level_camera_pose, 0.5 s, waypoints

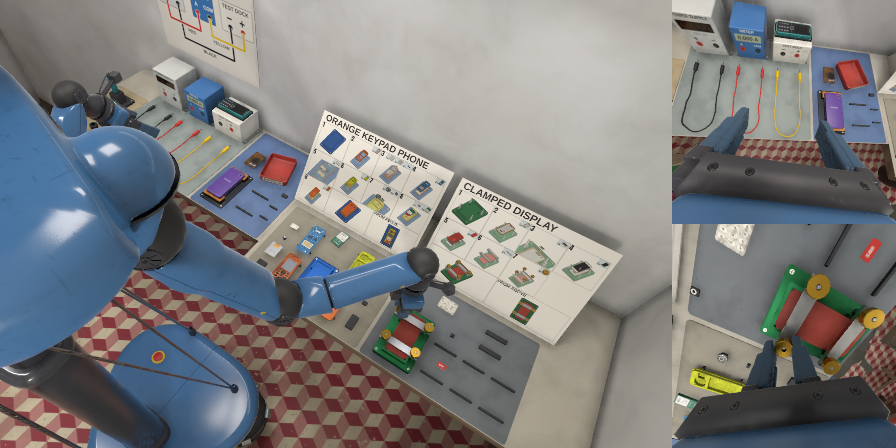R 252 1014 492, 0 100 0, 8 0 -100, 24. L -487 850 958, 41 77 50, 78 0 -63, 94. Base. Camera 1879, 6 80 60, 100 -8 0
R563754373500600500508500400024 L378713489541577550578500437094 B500500500

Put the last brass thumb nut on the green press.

R563754373500600500437500422012 L378713490
